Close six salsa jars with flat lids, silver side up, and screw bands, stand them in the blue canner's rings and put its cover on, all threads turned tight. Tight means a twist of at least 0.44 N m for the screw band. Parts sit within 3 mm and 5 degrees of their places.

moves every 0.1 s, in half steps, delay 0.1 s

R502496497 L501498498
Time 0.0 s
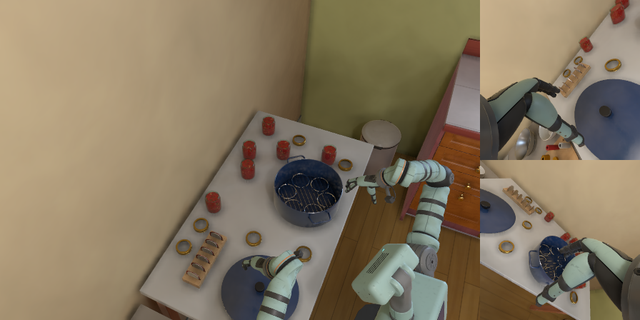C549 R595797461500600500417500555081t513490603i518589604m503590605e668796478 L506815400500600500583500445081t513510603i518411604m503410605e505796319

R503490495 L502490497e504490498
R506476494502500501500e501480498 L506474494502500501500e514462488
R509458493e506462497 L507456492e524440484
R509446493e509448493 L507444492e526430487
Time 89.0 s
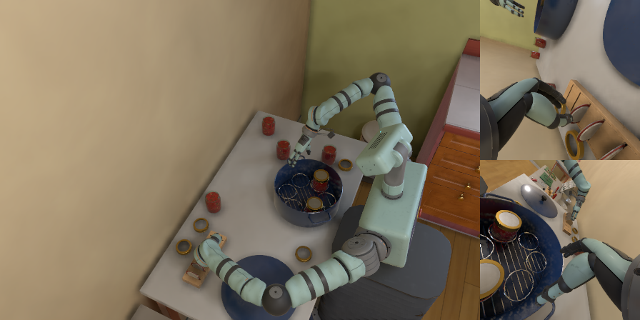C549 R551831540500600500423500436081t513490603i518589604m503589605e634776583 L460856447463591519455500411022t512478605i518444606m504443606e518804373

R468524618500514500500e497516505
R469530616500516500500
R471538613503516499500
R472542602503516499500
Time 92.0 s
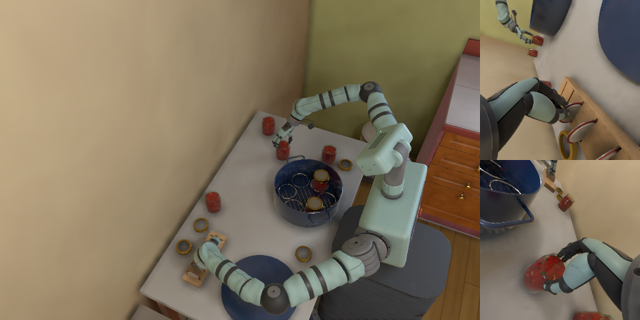C549 R539855578500600500411500455052t513510605i518574606m503574605e628788586 L458862448463591518455500410000t513468604i518456605m503455605e518807375

R478458473502504501500t501525495i500482499m501490499
R453458442500508500500
R432468418499510502500e431476483
R422480408499510502500e414478473
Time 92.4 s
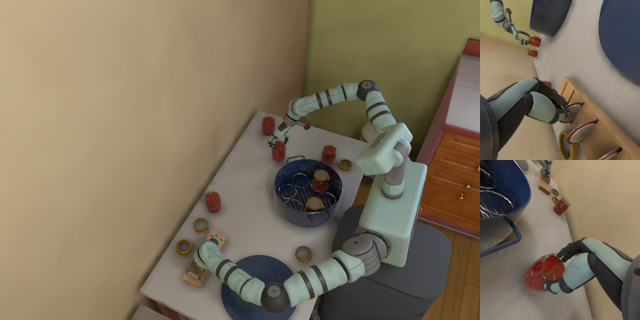C549 R530848568500600500408500460051t512510605i518574606m503574605e620783584 L458862448463591518455500410000t512468604i518456605m503455605e518807375

R422490408500508500500e411482466
R426496413500506500500e409490461
R435502420501506503500e414492457
R444506430501508503500
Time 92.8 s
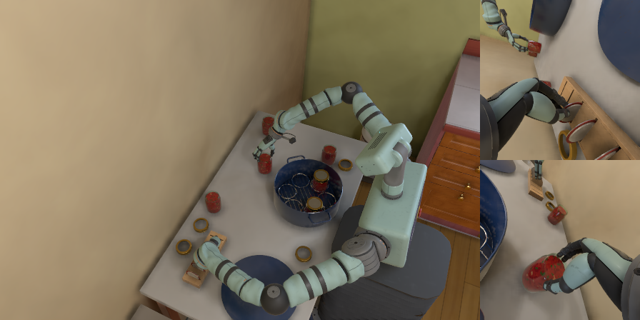C549 R513849549500600500406500465051t512510605i518574606m504574605e602780575 L458862448463591518455500410000t512468604i518456605m503455605e518807375

R455510446501508503500
R468518460499506502500
R482522475499506502500
R494522490
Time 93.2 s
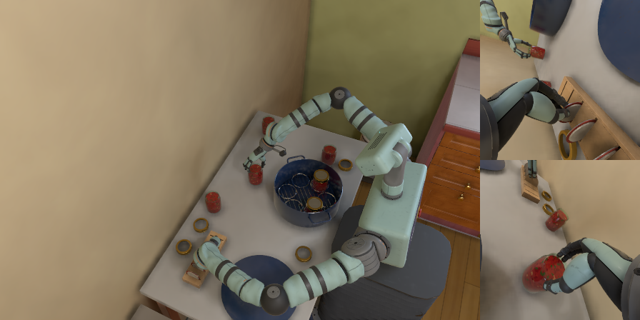C549 R505853539500600500405500470051t512510605i518574606m504574605e592780568 L458862448463591518455500410000t512468604i518456605m503455605e518807375

R503516499
hold
hold
L503496499
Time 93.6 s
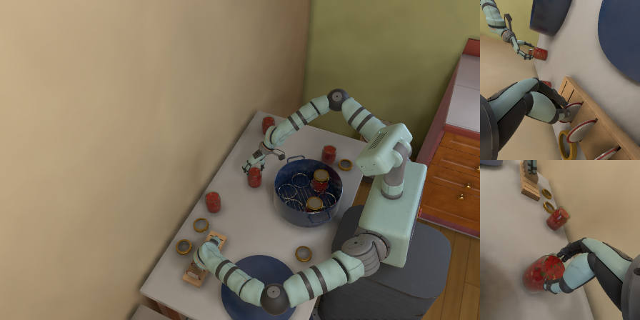C549 R505855539499600500405499470051t512510605i518574606m504574605e591781568 L458862448463591518455500410000t512468604i518456605m503455605e518807375

R503498499t503525495
R503500499t501513499i499491500m500495500 L503494499
R503498499t499500500i500500501m500499500 L503488499
R504484500t500499500i500501500m500501500 L502482501
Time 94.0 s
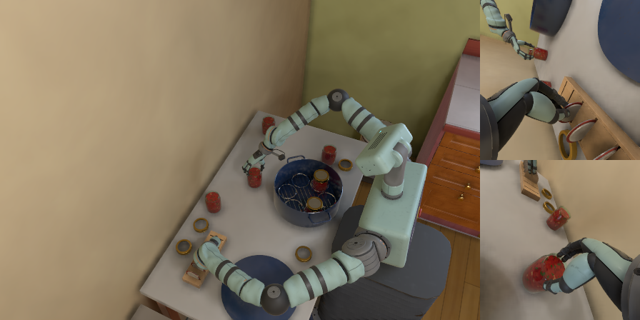C549 R505855539499600500405499470053t513509605i518575606m503574605e591781568 L458861448463591518455500410000t512468604i518456605m503455605e518807375

R504464500t500499500i500501500m500502500 L503476502
R517448503500494500500t500499500i500502500m500502500 L504470500t501494498m500501500
R547444507500486500500t500496500i500504500m500504500 L505468499
R578450513498480499500t500489500i500510500m500509500e565482536 L504462500e497496505
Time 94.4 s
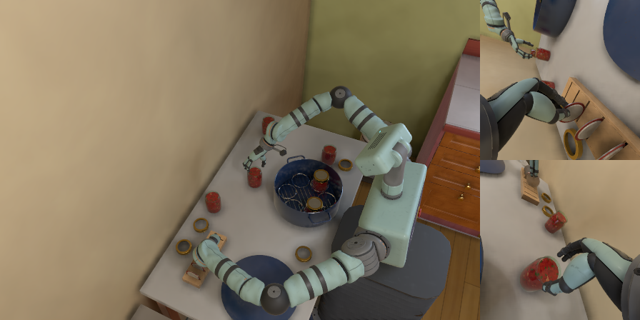C549 R509846540499600500406499465058t512507605i518577606m503577605e597778571 L458856448463591518455500410000t513468604i518456605m503454606e518804374

R603462519498478499500t500486500i500511499m500512500 L506454506e496478507
R616472520498480499500m500508499 L517450526
R621480523499482497500i499502499m500502499 L533450559
R621484523499482497500i499499501m500499500 L547456586
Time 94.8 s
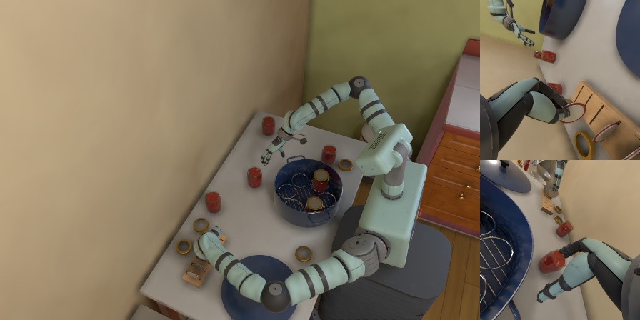C549 R532840544499600500412499452081t512494604i518586605m503587605e619775581 L462846454463591518455500410000t513468604i518456605m503454606e517799376

R621488523499484497500 L556466602
R621488523499486497500 L559474609503500499500e482484554
R622490521499486497500 L562478608506500497500e482490559
R622494521499486497500 L560482607512502491500e484500563
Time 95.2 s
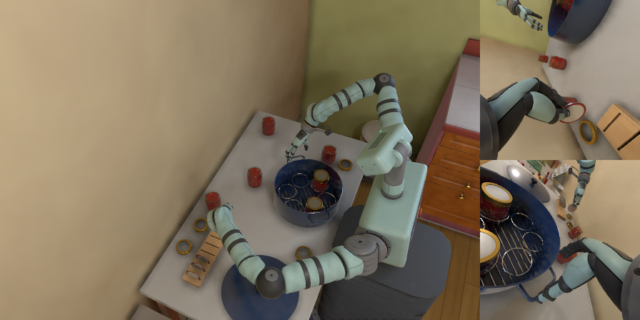C549 R558838550499600500418499442081t512493604i518586605m503586605e645776583 L474841478464591520456502410000t513468604i518456605m503454606e514796386

R622498521499486497500 L558486606517502487500
R621504520499484497500 L559486604522504483500
R618514521499482497500 L559488604527504478500m500503499
R615524521499482497500e598518456 L555492604529504475500
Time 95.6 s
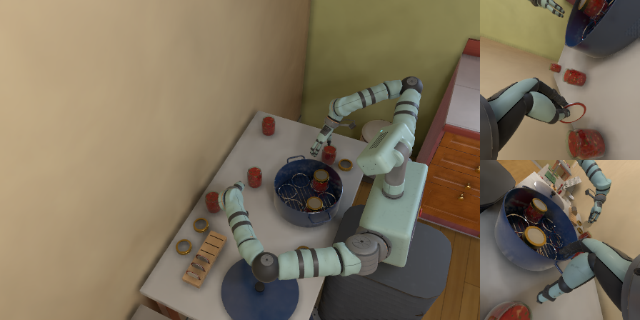C549 R584839555499600500425499433081t512493604i518586605m503586605e671779577 L487838502476591534455521413000t513468604i518456605m503455606e511800400

R612538519501482498500 L555494604532504470500
R599556517501482498500 L552498600536506463500e509574572
R584574515501482498500 L548504593539506458500
R561580510501484498500 L539512576538504455500e533610570
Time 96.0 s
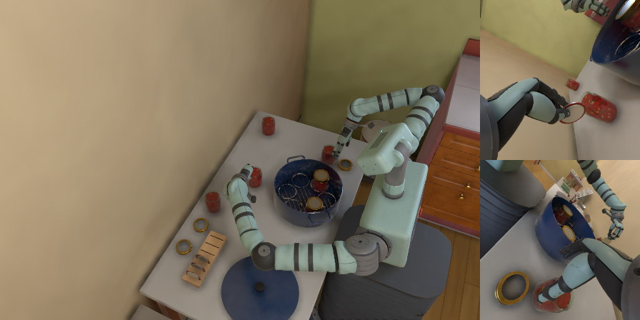C549 R605852559499600500435499424081t512493604i518586605m503586605e686782568 L499838526502583556461552424000t513468604i518456605m503455606e512815416

R536576505501488498500 L528520556535504456500e545614566
R518562501501490498500 L515524534528504463500e547592553
R507542500 L506524513519502476500e537560536
R504524498 L503516502511500485500e523534520
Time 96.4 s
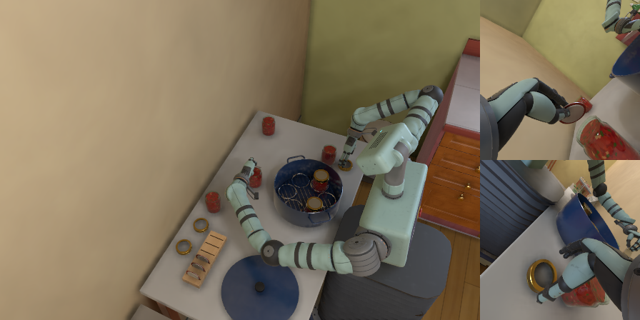C549 R610866560500600500441500419081t512493604i518586605m503586605e682783571 L503842535524566571477575438000t513468604i518456605m503455606e521833427

Le511514509
hold
R500496496500498500500
hold
